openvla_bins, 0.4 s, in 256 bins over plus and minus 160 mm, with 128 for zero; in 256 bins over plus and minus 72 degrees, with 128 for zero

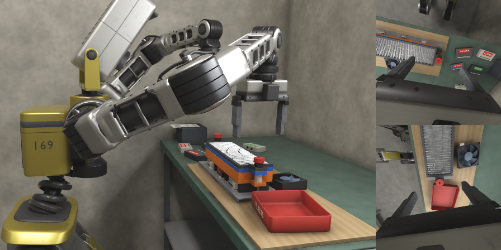R 167 14 856, -3 98 19, 92 -5 40, 110. L 65 -83 1135, -1 99 16, -21 -16 96, 110. Base. Camera 1195, 1 -99 -16

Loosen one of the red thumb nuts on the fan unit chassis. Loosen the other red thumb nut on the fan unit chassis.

131 128 127 125 131 127 255 128 128 128 128 128 128 255 128 128 128
